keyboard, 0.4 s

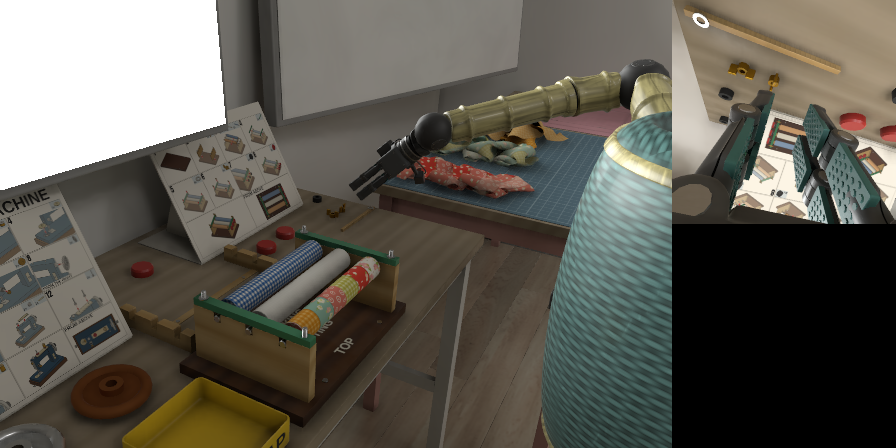R 93 544 1440, -65 71 27, -40 -1 -92, 30. Base. Camera 1394, 2 41 91, 100 -4 0

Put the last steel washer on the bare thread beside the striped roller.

> d35 f25 w79 i5 q1 j10
